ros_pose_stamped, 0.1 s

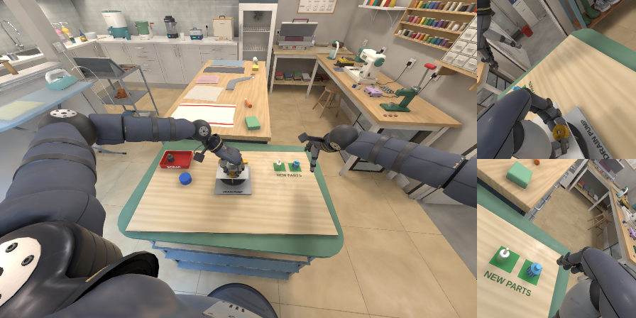R 671 -72 168, 0 0 -100, 97 24 0, 96, tips 15 -12 123, 21 106 124, 4 106 125, -13 107 122, -28 104 102. L 501 212 134, 0 0 -100, -27 96 0, 16, tips 16 -32 124, 23 -63 125, 6 -62 125, -10 -41 57, -22 -41 52. Base. Head 22 46. Camera 125 30 646, 65 26 -72, 38 -93 0
right_pose: {position: {x: 0.6705, y: -0.0716, z: 0.1680}, orientation: {x: 0.615, y: 0.789, z: -0.001, w: 0.002}}
right_gripper: {position: 0.0960}
right_thumb: {thumb_x: 0.0149, thumb_y: -0.0121, thumb_z: 0.1231}
right_index: {index_x: 0.0211, index_y: 0.1057, index_z: 0.1242}
right_middle: {middle_x: 0.0040, middle_y: 0.1063, middle_z: 0.1253}
right_ring: {ring_x: -0.0125, ring_y: 0.1067, ring_z: 0.1216}
right_little: {little_x: -0.0282, little_y: 0.1044, little_z: 0.1022}
left_pose: {position: {x: 0.5009, y: 0.2121, z: 0.1335}, orientation: {x: 0.138, y: -0.990, z: -0.002, w: 0.001}}
left_gripper: {position: 0.0157}
left_thumb: {thumb_x: 0.0158, thumb_y: -0.0318, thumb_z: 0.1237}
left_index: {index_x: 0.0233, index_y: -0.0630, index_z: 0.1252}
left_middle: {middle_x: 0.0065, middle_y: -0.0618, middle_z: 0.1251}
left_ring: {ring_x: -0.0097, ring_y: -0.0407, ring_z: 0.0569}
left_little: {little_x: -0.0216, little_y: -0.0413, little_z: 0.0518}
base: {forward: 0.0000, left: 0.0000, turn_left: 0.000}
head: {pan: 0.385, tilt: 0.799}

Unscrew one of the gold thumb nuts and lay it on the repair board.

right_pose: {position: {x: 0.6708, y: -0.0716, z: 0.1676}, orientation: {x: 0.615, y: 0.789, z: -0.001, w: 0.002}}
left_pose: {position: {x: 0.4998, y: 0.2127, z: 0.1334}, orientation: {x: 0.266, y: -0.964, z: -0.002, w: 0.001}}
left_gripper: {position: 0.0001}
left_thumb: {thumb_x: 0.0175, thumb_y: -0.0478, thumb_z: 0.1187}
left_index: {index_x: 0.0219, index_y: -0.0549, index_z: 0.1229}
left_middle: {middle_x: 0.0062, middle_y: -0.0526, middle_z: 0.1214}
left_ring: {ring_x: -0.0097, ring_y: -0.0427, ring_z: 0.0559}
left_little: {little_x: -0.0213, little_y: -0.0414, little_z: 0.0516}
